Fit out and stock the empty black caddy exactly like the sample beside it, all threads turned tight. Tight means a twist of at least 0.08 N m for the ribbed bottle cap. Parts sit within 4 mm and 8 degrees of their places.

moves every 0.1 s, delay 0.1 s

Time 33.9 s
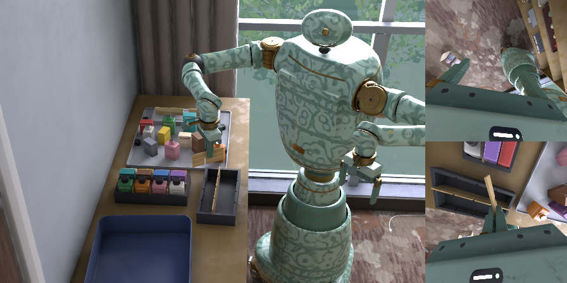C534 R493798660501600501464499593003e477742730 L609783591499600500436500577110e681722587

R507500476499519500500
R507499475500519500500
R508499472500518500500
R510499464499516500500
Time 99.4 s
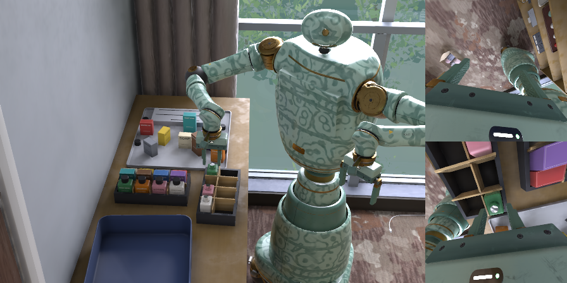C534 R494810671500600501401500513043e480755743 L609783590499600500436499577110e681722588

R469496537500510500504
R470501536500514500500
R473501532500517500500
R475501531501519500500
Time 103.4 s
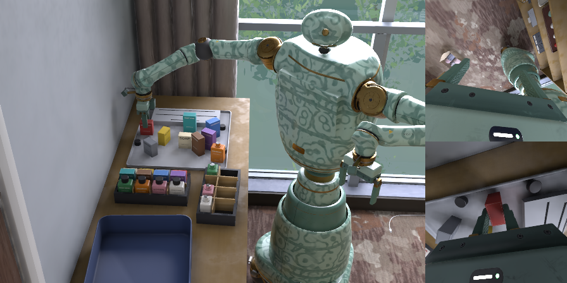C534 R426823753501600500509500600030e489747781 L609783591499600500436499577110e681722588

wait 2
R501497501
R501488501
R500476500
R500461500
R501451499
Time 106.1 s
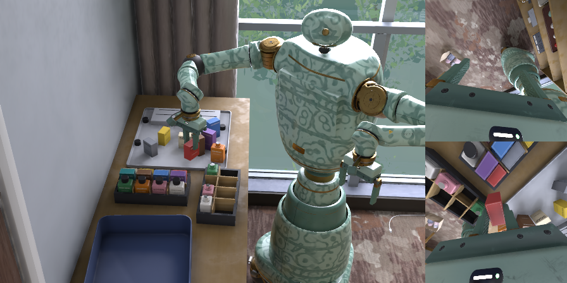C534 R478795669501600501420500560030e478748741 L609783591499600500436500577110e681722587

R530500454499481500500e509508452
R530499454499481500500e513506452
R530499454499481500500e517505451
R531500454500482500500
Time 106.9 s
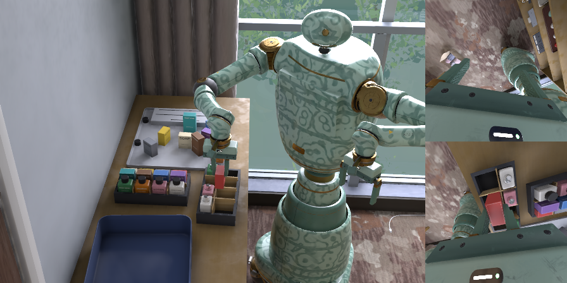C534 R505796626501600501401500512030e494751694 L609783590499600500436500577110e681722587

R510526483
R503525494
R500515500499500500500e504514501
R499505501
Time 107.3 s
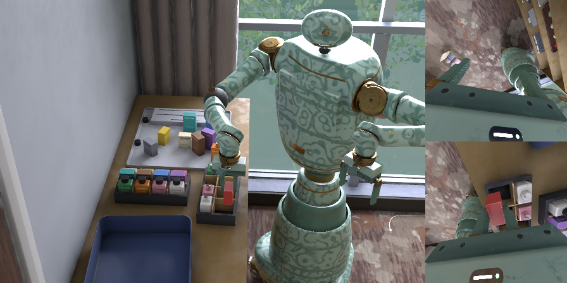C534 R509806619501600501401500513030e500758690 L609783591499600500436499577110e681722588

hold
hold
R499501500
R499502498
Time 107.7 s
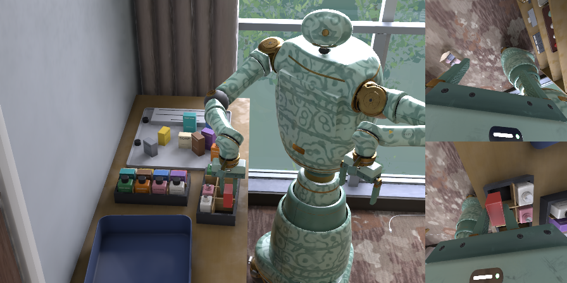C534 R509807619501600501401501512030e500758690 L609783590499600500436499577110e681722588

R500506498
R500509500
R500506501
hold
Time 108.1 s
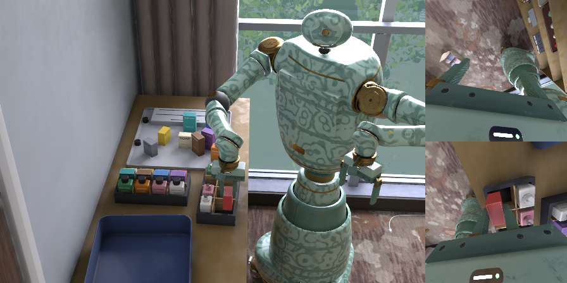C534 R509810619501600501401501512030e501760690 L609783590499600500436499577110e681722588

hold
R500505501
R500511502
R501517502
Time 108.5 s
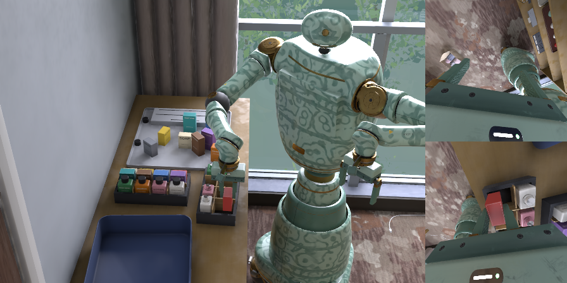C534 R509812619501600501401501512030e501761690 L609783591499600500436499577110e681722588

R501520501
R501521500
R501519499
R502513500
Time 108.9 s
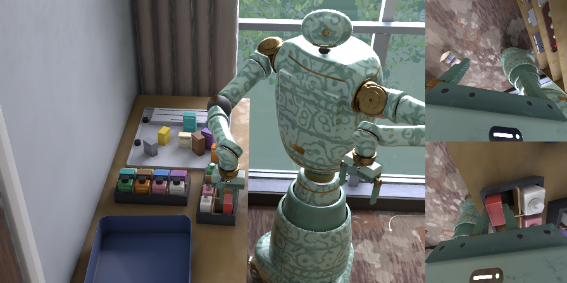C534 R509820619501600501401501512030e503766691 L609783591499600500436499577110e681722588

R501507500
R500502500
hold
hold
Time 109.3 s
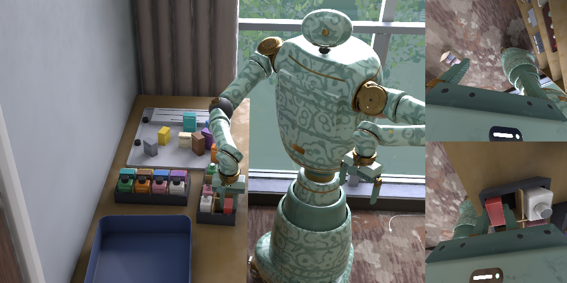C534 R509823619501600501401501512030e504766691 L609783591499600500436499577110e681722588

R500500500
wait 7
R500500500500500500507
hold
hold
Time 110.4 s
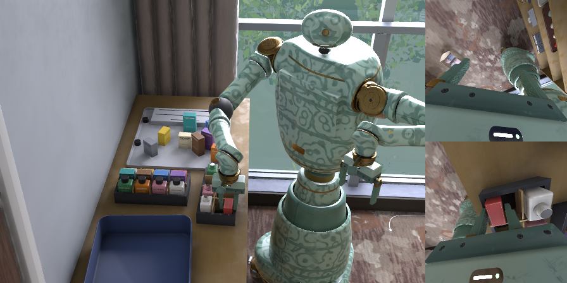C534 R509823619501600501401501512037e504766691 L609783591499600500436499577110e681722588

hold
R500497501
R500488501
R499478501
R497467504
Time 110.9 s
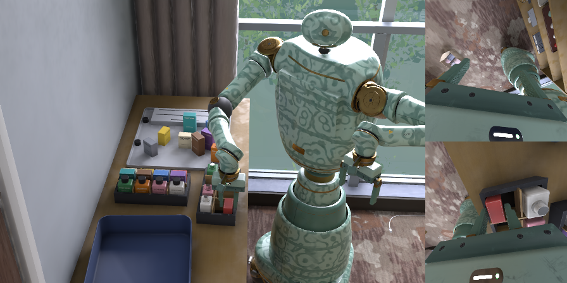C534 R509818619500600500401500512037e502764691 L609783591499600500436499577110e681722588

R493463511
R481473524500499500500
R471486536500497500510
R466494542500494500500
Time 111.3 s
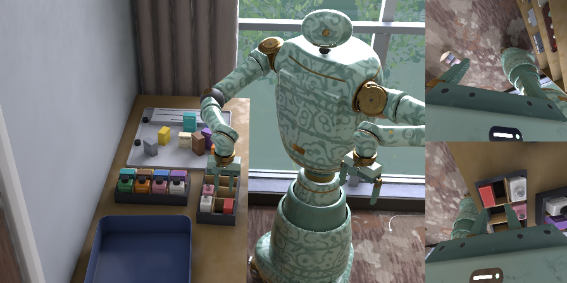C534 R503807626500600500401500511041e496759696 L609783590499600500436499577110e681722588

R465498544501490500500
R466500544501487500500
R465501544501486500500e486506543
R465500544501486499500e489506543
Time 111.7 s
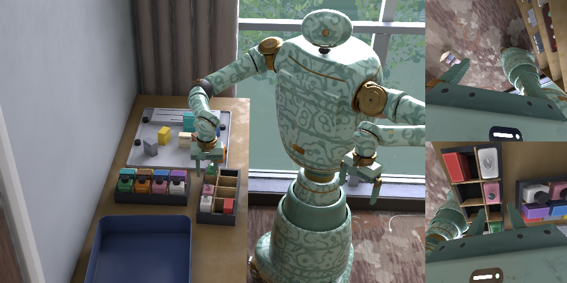C534 R487806647500600500400500493047e484760719 L609783591499600500436499577110e681722588

R465500545501485499500e491504543
R465500543500486500500
R466500543500487501500
R466500544501486500500
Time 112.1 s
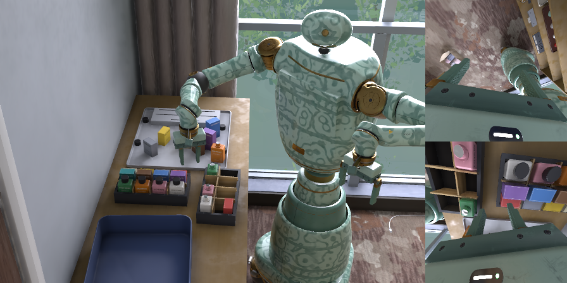C534 R472806667501600499404500471047e481762738 L609783591499600500436499577110e681722588

R465499544501486500500
R466499542500486500500
R466500542500486500500
R465500544501486500500e505500528
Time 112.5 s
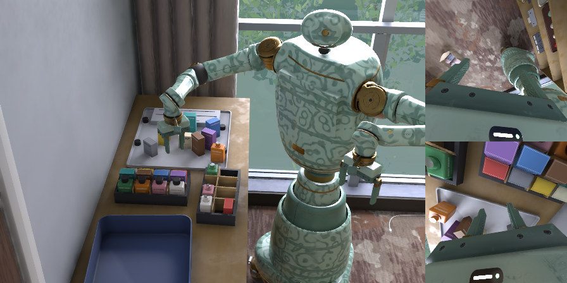C534 R459806684501600500412501453047e482761750 L609783591499600500436499577110e681722588

R466499543500486501500
R466499543500487501500
R466500543501489500500
R468503540501493500500
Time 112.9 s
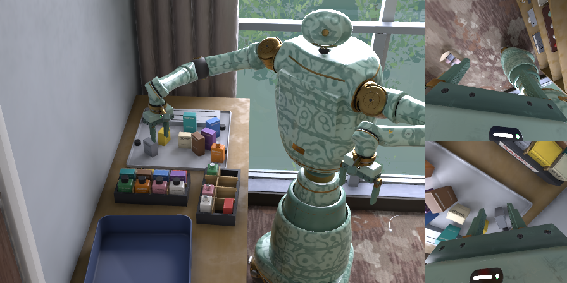C534 R442806705501600500424501435047e484759763 L609783591499600500436499577110e681722588

R472507536500496501500
R483514523
R492518511
R497512503
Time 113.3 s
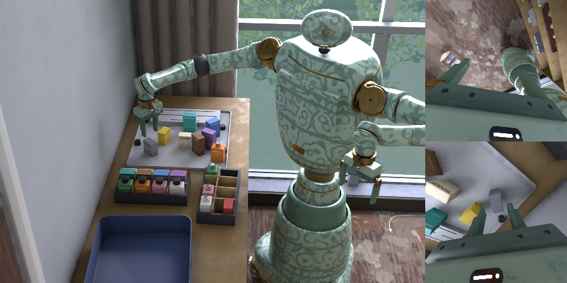C534 R434810716501600500426501433047e485759766 L609783591499600500436499577110e681722588

hold
hold
hold
hold
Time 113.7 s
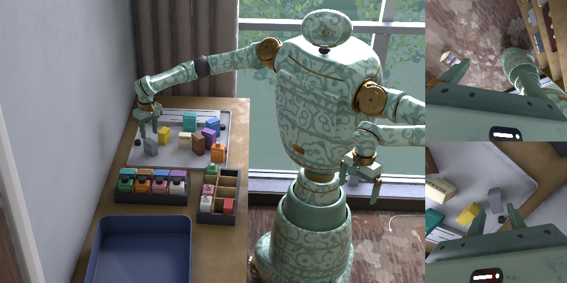C534 R433812716501600500426500433047e486761766 L609783591499600500436499577110e681722588

hold
R501500499
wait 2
R500500500
R500506500
R500513500500501499500
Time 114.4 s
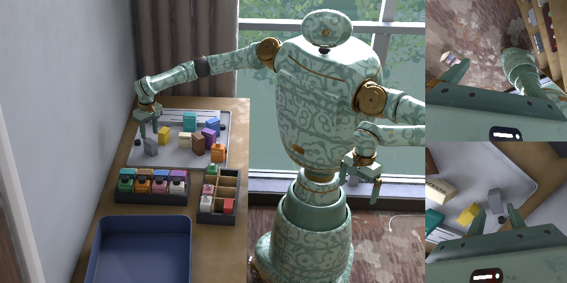C534 R433813716500600500426500433047e486761765 L609783591499600500436499577110e681722588

R501518500
R501520500500501500500
R500517500
R500514500
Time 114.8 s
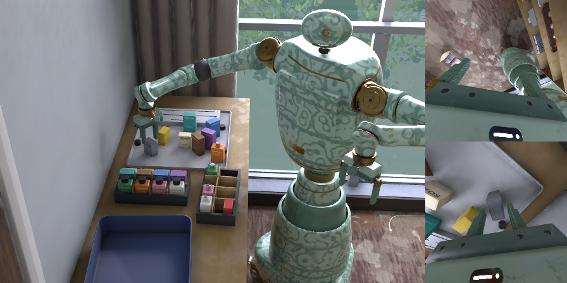C534 R434821716501600500425501434047e487764764 L609783591499600500436499577110e681722588

R501508500
hold
R500499501
R500499501500500500481
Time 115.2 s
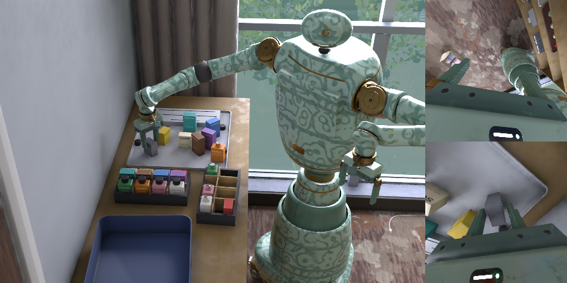C534 R434824716501600500425501434047e487765764 L609783591499600500436499577110e681722588

R500500500
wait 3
R500500500500500500497
R500498500
R500489500
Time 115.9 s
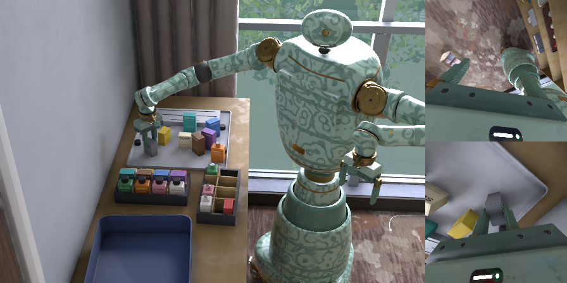C534 R434824716501600500425501434030e487765764 L609783591499600500436499577110e681722588

R500478501
R501464501
R501454500
R504451497
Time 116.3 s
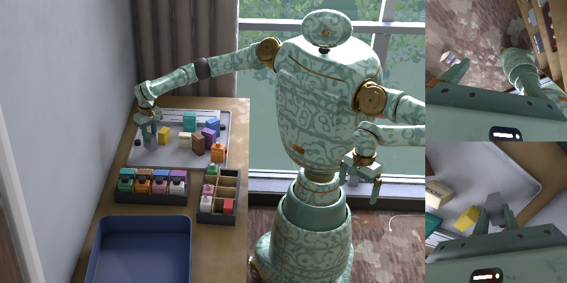C534 R434814716501600500425501434030e486761765 L609783591499600500436499577110e681722588

R508454492500501500500
R519469481500502500500
R529484471500503500500
R534494465500507499500
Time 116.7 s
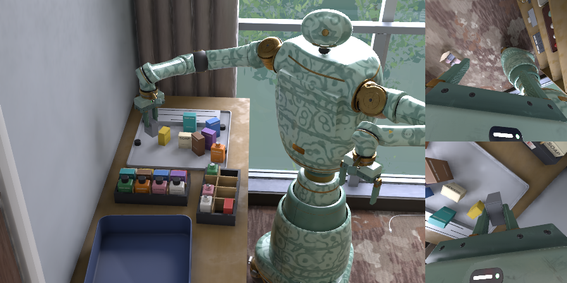C534 R438796712500600500424500435030e483754766 L609783591499600500436500577110e681722588

R537498463500511499500
R537500462500513500500
R538500462500514500500
R537500463500515499500e496503476
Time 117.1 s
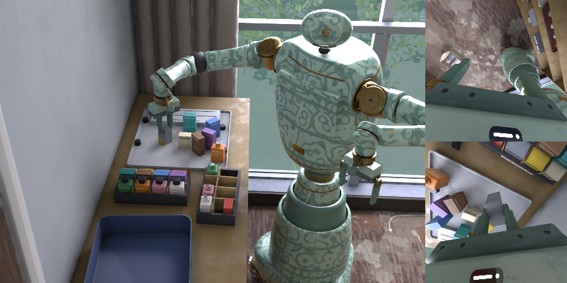C534 R453795695500600500415500447030e481753760 L609783591499600500436500577110e681722588

R537500463499515499500e496503473
R537500462499514500500e496501471
R537500462500514500500e497499468
R537499463500515499500e498497466
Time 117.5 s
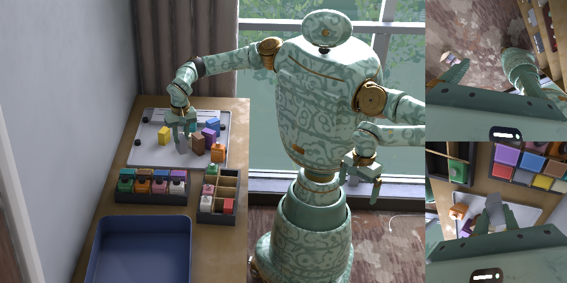C534 R471795677500600501405500469030e479754745 L609783591499600500436500577110e681722588

R538499463499515499500e500497464
R537500463499515500500e502497463
R536499463500515500500e504496461
R537499463500514500500
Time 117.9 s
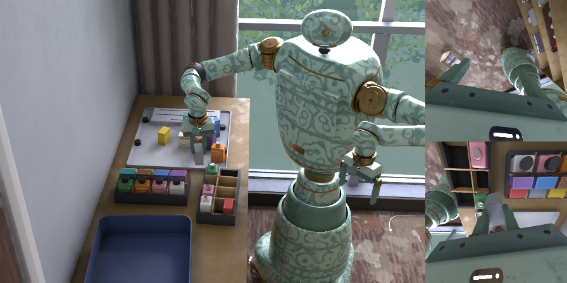C534 R487795660500600501400500492030e480752728 L609783591499600500436500577110e681722588

R537500463499513500500
R537500463499511500500
R536502465500508500500
R530511471e517509468
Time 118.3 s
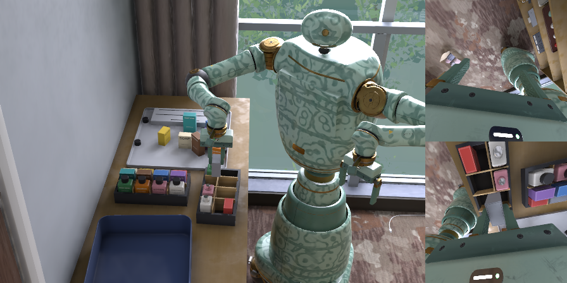C534 R503795643500600501401500510030e485749709 L609783591499600500436500577110e681722588

R522522478499501499500
R512526488
R504524496
R499514500
